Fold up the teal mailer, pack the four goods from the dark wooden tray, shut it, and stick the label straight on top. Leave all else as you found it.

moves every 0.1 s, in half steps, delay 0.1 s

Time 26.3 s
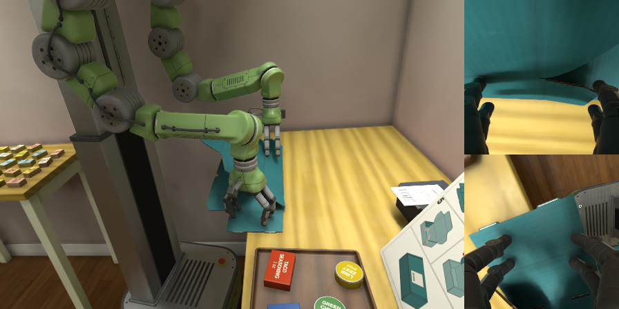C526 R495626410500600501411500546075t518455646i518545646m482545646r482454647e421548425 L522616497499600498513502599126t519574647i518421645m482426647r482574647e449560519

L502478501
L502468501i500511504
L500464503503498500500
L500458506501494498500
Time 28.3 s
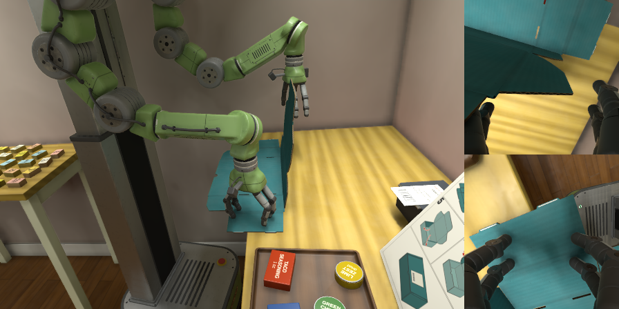C526 R495626410500600500411500546075t518455646i518546647m482546647r482454647e421548425 L543584504499600500488500599126t519574647i518426646m482426647r482574647e473548515

L498498499
L503500503
L514502517500502500500
L523506538500506500500e514494509
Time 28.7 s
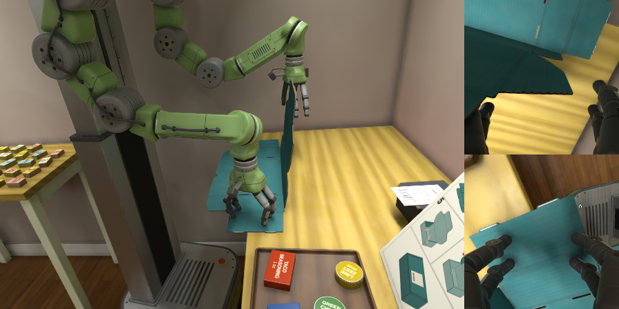C526 R495626410501600500411500546075t518455646i518545647m482546647r482454647e421548425 L544584504500600500488500599126t519574647i518426646m482426647r482574647e473548515

Rr500498501 L523514563500510500500
L514520583500514500500
Rm500499500 L508522590501516498500
L500524584501516498500
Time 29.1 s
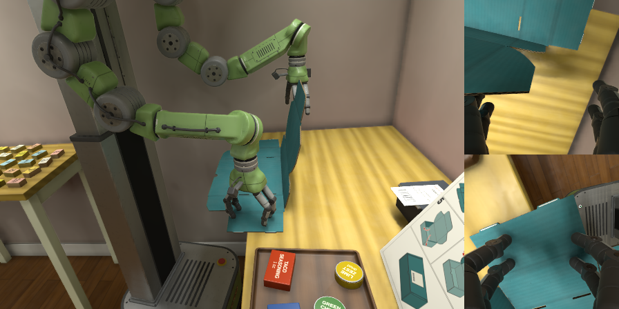C526 R495626410500600501411500546075t518455646i518546647m482546647r482454647e421547424 L548588519499600500497500600126t519574647i518425646m482426647r482574647e475548520

Ri500497500 L476530563501514498500
L448536543501512498500
Rr500498500 L426542526501512498500
L416544516501510498500
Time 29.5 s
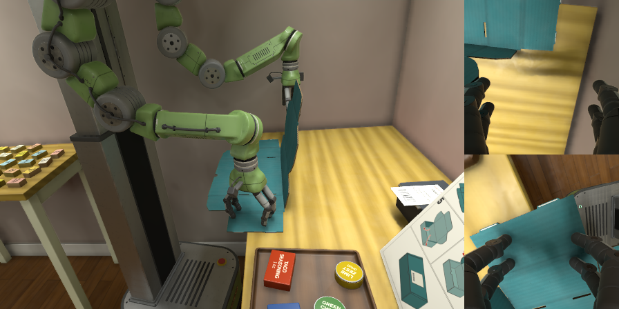C526 R495626410500600500411500546075t518455646i518546647m482546647r482454647e421547425 L541595532500600500507500600126t519574647i518426646m482426647r482574647e465552523

L413546508502508501500
Rm500499500 L413546500
L417546493502502501500
R494514498e497506500 L425546481e416500485
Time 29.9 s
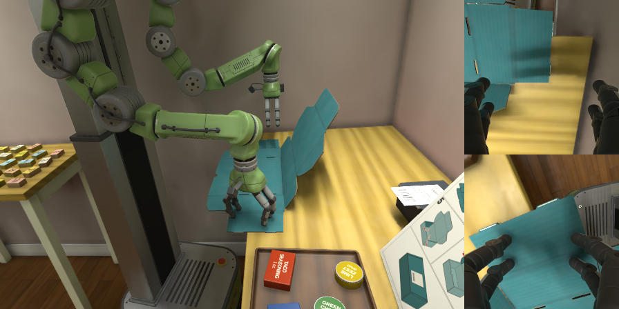C526 R495626410500600501411500546075t518455646i518545646m482546647r482454647e421547425 L525604534500600500512500599126t519574647i518426646m482426647r482574647e450556521

R497508497 L442542457e434500492
R498502499r500500501 L466538435500500500500e455504501
R501494498 L482536419
R503488503498498499500 L492534410
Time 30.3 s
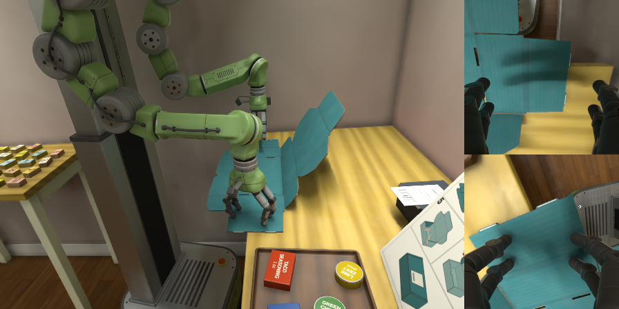C526 R495626410500600500411500546073t518455646i518544647m482545647r482453647e421548425 L512614524500600501512499599126t519574647i518426646m482426647r482574647e435557520

R503480513498494496500i500501500r500501500 L502532408
R500476521499488492500i500502500m500501500 L509528408
R498474530497482487500r500501499 L516524406
R497476534497478485500i500502500 L520520415
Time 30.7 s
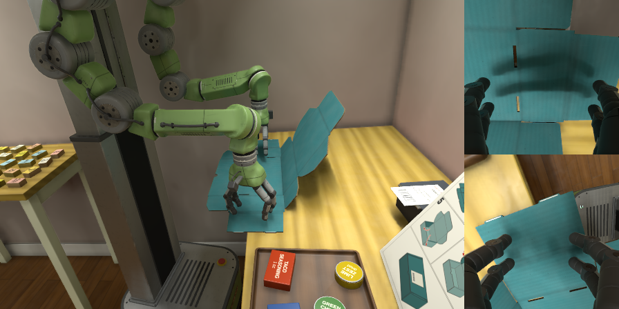C526 R496622412503600499409503542073t518455646i518544647m482545647r482454647e418548425 L512620506500600501512499599126t519574647i518426646m482426647r482574647e437558522

R498486522498486490500 L514512449
L504504483
hold
hold
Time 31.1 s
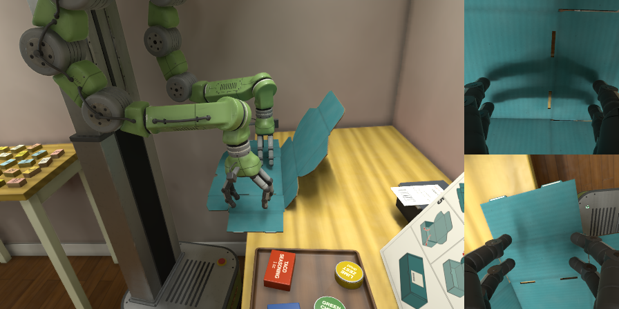C526 R496619417510599498406510532075t518455646i518545647m482546647r482454646e413547426 L515623494500600501512499599126t519574647i518426646m482426647r482574647e443559521

hold
hold
L500498503
R497500500 L499500504
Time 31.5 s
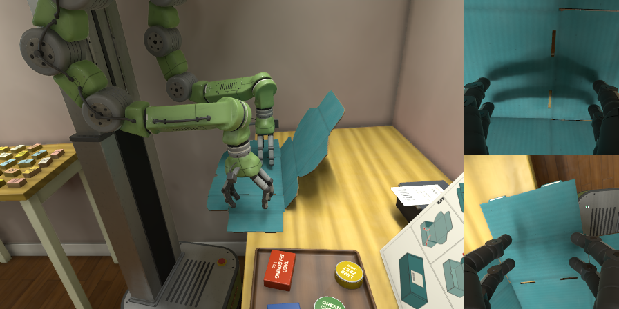C526 R496619417510599498406510533075t518455646i518545647m482546647r482454646e413547426 L515623495500600500512500599126t519574647i518426646m482426647r482574647e443559521

hold
L499500502
hold
hold
L501498498
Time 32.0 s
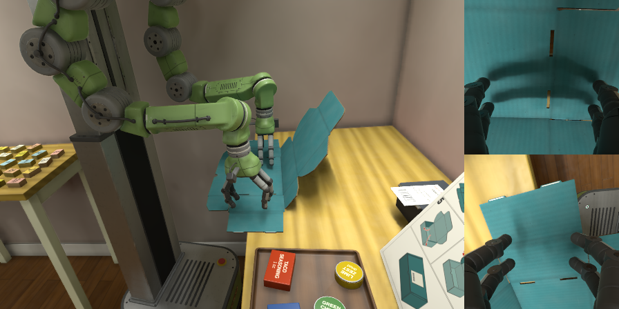C526 R496619417510599498406510533075t518455646i518545647m482546647r482454646e413547426 L515623495500600500512500599126t519574647i518426646m482426647r482574647e443559521

L503498497 B498500501
L505500494 B496500502
L508500494500502500500 B495500504
L512498492 B493500505
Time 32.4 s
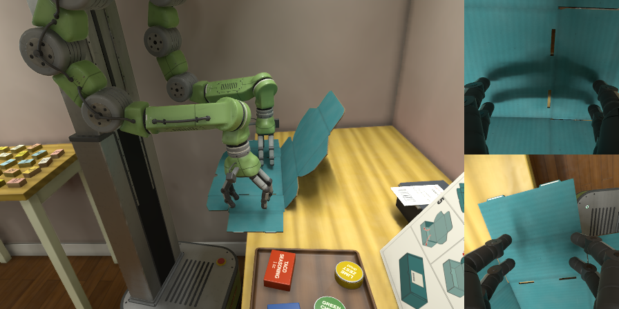C526 R495619417510599498406510532075t518455646i518545647m482546647r482454646e413547426 L516623495500600500512500599126t519574647i518426646m482426647r482574647e443559521

L515498489500502500500 B491499505
L517498486500502500500 B490499506
L521498484498504499500 B489500507
L523500482 B488500508
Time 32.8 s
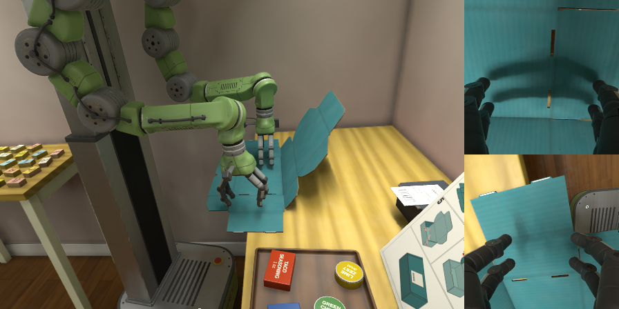C526 R492619420510599499405510531075t518455646i518545647m482546647r482454646e410547426 L515623495499600500512500599126t519574647i518426646m482426647r482574647e443559521

L525500482500504500500 B487499509
L528500482500504500500 B486499509
L531498479500504500500 B485500510
L529498478500504500500 B484500510
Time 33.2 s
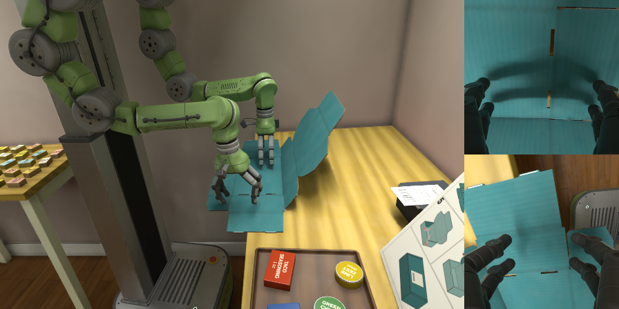C526 R488619423510599499405510528075t518455646i518545647m482546647r482454646e406547428 L516624495499600500512500599126t519574647i518426646m482426647r482574647e443559520

L529498478498504499500 B484499510
L532498477498504499500 B484499511
L533498476501504498500 B484499511
L533498476501504498500 B483499511
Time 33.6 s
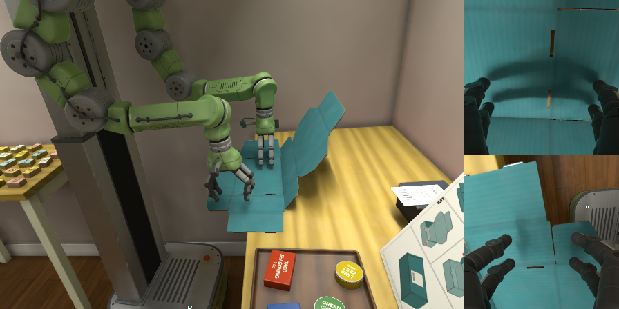C526 R483619427510599499404510525075t518455646i518545647m482546647r482454646e401547429 L515623495499600500512500599126t519574647i518426646m482426647r482574647e443558520

L532498477498504499500 B484499510
L529498478498504499500 B484500510
L528498479500504500500 B485500510
L528498482500504500500 B485499510
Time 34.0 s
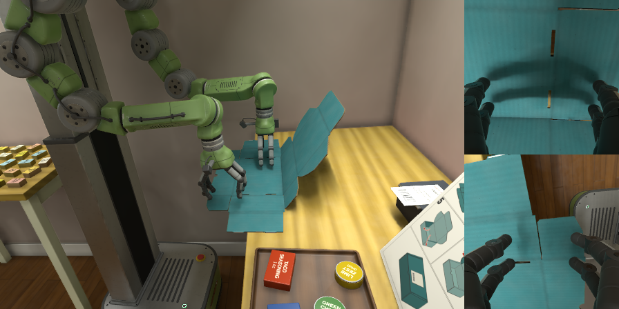C526 R478619431510599499403510522075t518455646i518545647m482546647r482454646e395547430 L515623495500600500512500599126t519574647i518426646m482426647r482574647e443556519

L525498482498504499500 B487499509
L524498481 B488499508
L521498484500502500500 B489500507
L519500487500504500500 B490500506
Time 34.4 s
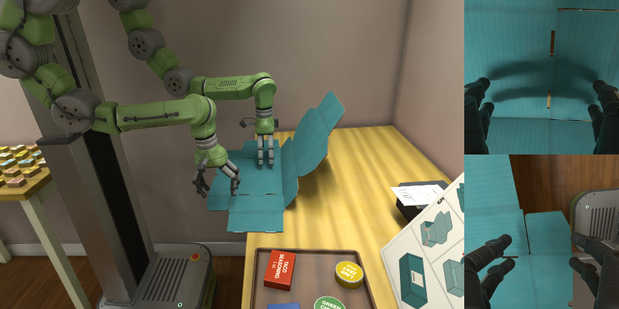C526 R473619434510599500402510519075t518455646i518545647m482546647r482454646e391547431 L515623495500600500512500599126t519574647i518426646m482426647r482574647e442553519

L516498490 B492500505
L512498492 B493499505
L508500494 B495500504
L505500494 B496500502
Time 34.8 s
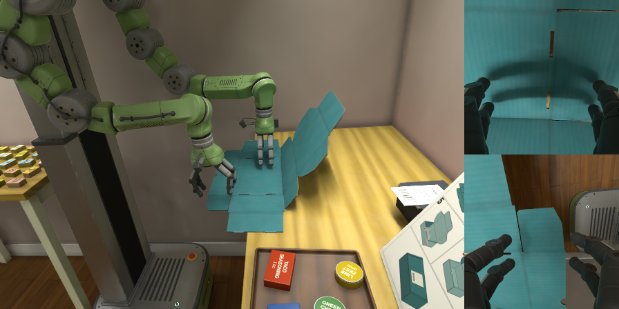C526 R471619436510599500402510518075t518455646i518545647m482546647r482454646e388547432 L515623495500600500512500599126t519574647i518426646m482426647r482574647e442551518

L503498497
hold
hold
L499500502500502500500
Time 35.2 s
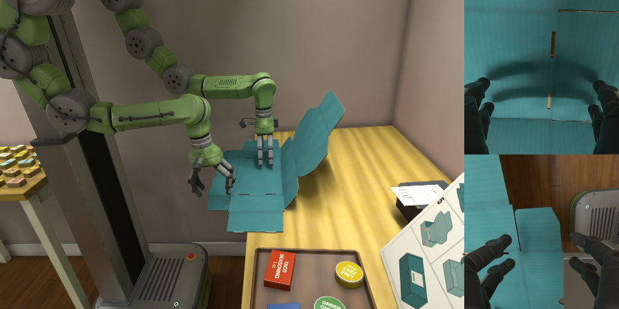C526 R470619436510599500402510518075t518455646i518545647m482546647r482454646e387547432 L515623495500600500512500599126t519574647i518426646m482426647r482574647e442551518

hold
hold
hold
R492500519497498487500t500506500i500495500m500494500r500506500
R485500537495498478500t500512500i500489500m500489500r500511500 L497500500
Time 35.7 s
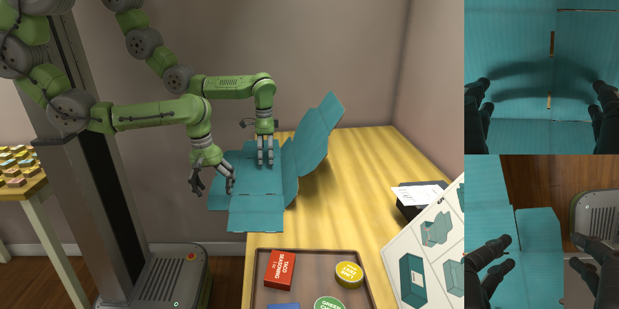C526 R470619436510599500402510518075t518455646i518545647m482546647r482454646e387547432 L515623495500600500513500599126t519574647i518426646m482426647r482574647e442551518

R480500543495498472500t500512500i500488500m500488500r500512500 L497500500
R481498541495496472500t500506500i500493500m500493500r500507500 L497500500
R482500543495496472500t500507499i500490498m500489498r500511498
R482500543496496471500t500502500i500498500m500498500r500502500 L499502502
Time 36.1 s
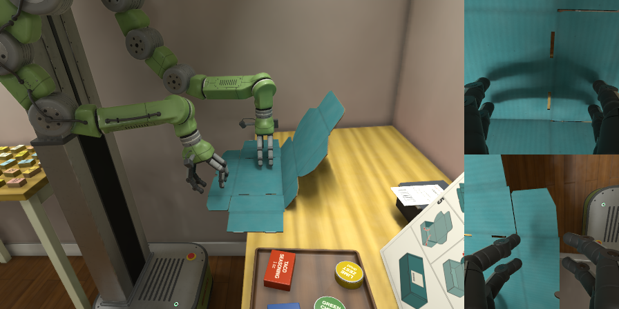C526 R467619444528596496405529515053t518466646i518535647m482535647r482465646e376547428 L515624495500600500513500599126t519574647i518426646m482426647r482574647e442551518

R484500541498496472500t500503500i500494500m500495500r500505500
R484504541498498475500t500512498i500483497m500484497r500516497 L497502500
R489512538498498477500t500503500i500495500m500496500r500504500 L494506500
R493522533499498483500t500498501i500504501m500503501r500497501 L492514501
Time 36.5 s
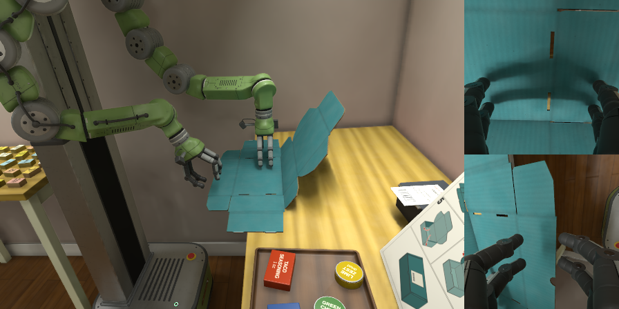C526 R465619453547588494413548511039t518472646i518527646m482527646r482473646e370547419 L515624495500600500513500599126t519574647i518426646m482426647r482574647e442551518

R498532527499498489500 L492518501
R505536522499500492500 L490520502
R513532516500500494500i500502500 L490520502
R522520508500500497500 L489522504
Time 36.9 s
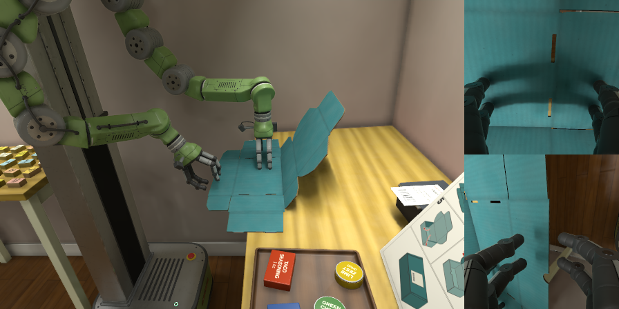C526 R465626460556582493418557510044t518470647i518530647m482530647r482470647e375551417 L514627495501600500512500599126t518575646i518425646m482426646r482575646e441551518

R530506502500500497500 L489522504
R537496497
R531478497 Li500501501r500498501
R523460498500500503500
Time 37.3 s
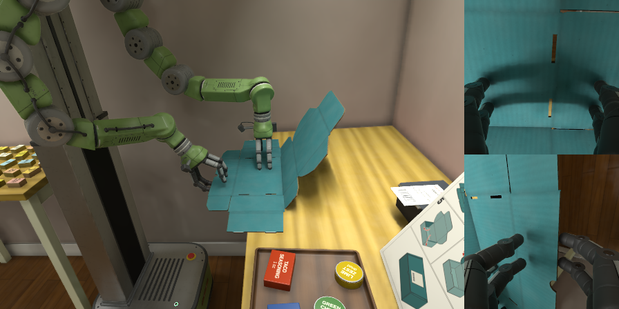C526 R471628460558581493419558510044t518470647i518530647m482530647r482470647e377552420 L514627495501600500512500599126t518575646i518425646m482426646r482575646e441551518

R521450500502500507500 Lt500498501
R527446499501500511500
R538448498501500517500 Lt500497501i500502501
R547454497502500523500i500495499m500495499 Lr500497501
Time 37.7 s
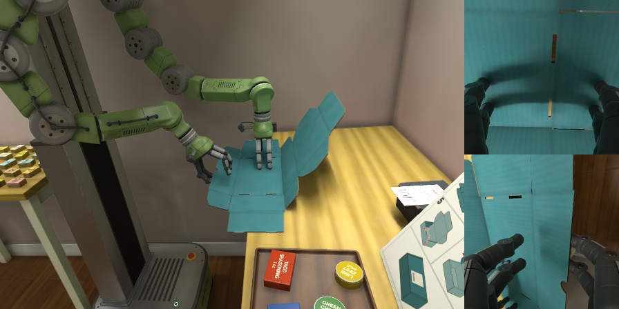C526 R475619459554584494416554510048t518470647i518534647m482534647r482470647e378550423 L514627495501600500512500599126t518575646i518425647m482426646r482575646e441551518

R555464497504500529500i500493499m500493499
R561474496504500535500
R566484496503500537500i500492499m500491499 Lt500497501
R568496494503500537500i500491499m500491499
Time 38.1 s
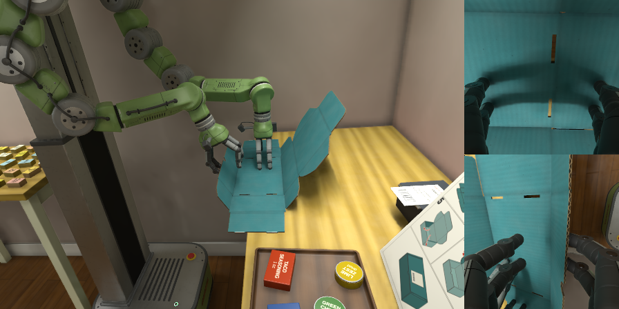C526 R484612458534594496407535511048t518470647i518534647m482534647r482470647e392549432 L514627495501600500512500599126t518575646i518425646m482426646r482574646e441551518

R565508494504500535500i500492499m500492499
R562518495504500529500
R556524495503500524500i500495499m500495499 Li500503501m500501501
R549526494502502520500 Lt500496502r500497502
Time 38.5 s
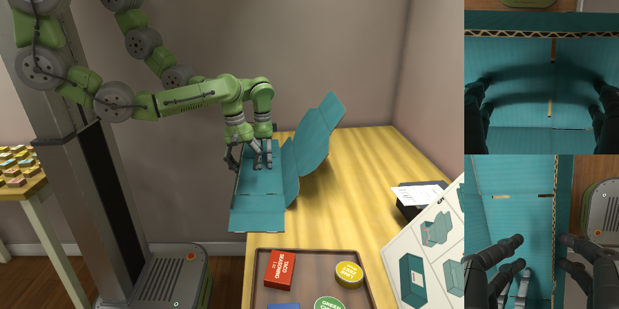C526 R498615457507600499401507511043t518470647i518529646m482529646r482470647e421544439 L514627495501600500512500599126t518575646i518425646m482426646r482575646e441551518

R531516497501502511500m500496499 Li500504501
hold
Lr500496501
Lm500501500
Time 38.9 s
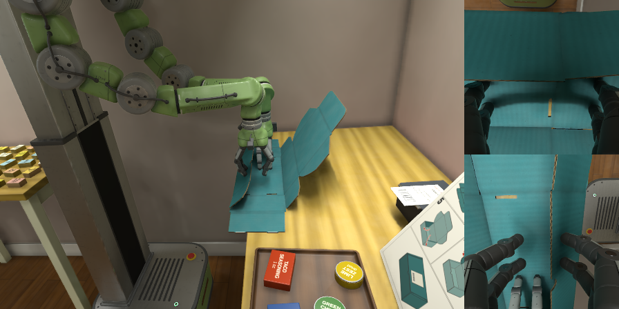C526 R502617456499600500401499512046t518470647i518532647m482532647r482470647e429542440 L514627495501600500512500599126t518575646i518425646m482426647r482575647e441552518

Rm500492499
R496494502500500494500i500492499 Lt500495501
R485486503499500489500
R478482505499500489500m500492499 Li500504502
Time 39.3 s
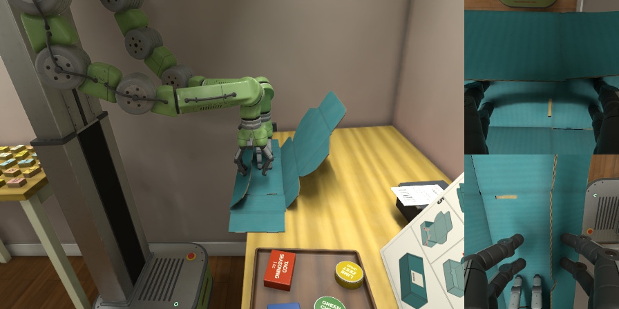C526 R502617456500600500401500512045t518470647i518531647m482531647r482470647e427543440 L514627495501600500512500599126t518575646i518425646m482426646r482574646e441551518

R475480505499500489500 Lt500495502m500502501
R472482505497500487500m500495499 Li500505502
R469484506497500487500i500497499
R462490508497500487500m500497499
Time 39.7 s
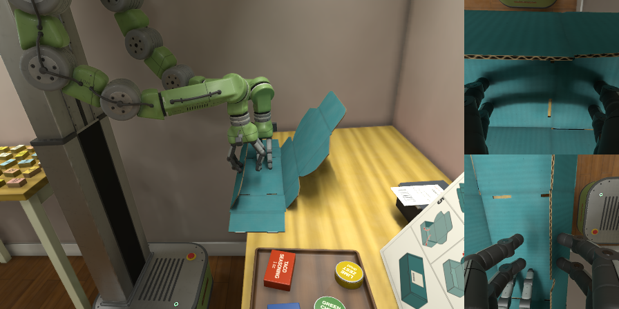C526 R496613457509600499401509512041t518470647i518527646m482527646r482470647e416545438 L514627495501600500512500599126t519575646i518425646m482425646r482574646e441551518

R458494506499500486500i500499500m500498500 Li500505502r500496502
R455500507499500489500i500501500m500500499 Lm500502501
R454508505500500494500i500503501m500501500 Lt500494503
R456518505500500497500i500504501m500502500 Li500506503m500503501
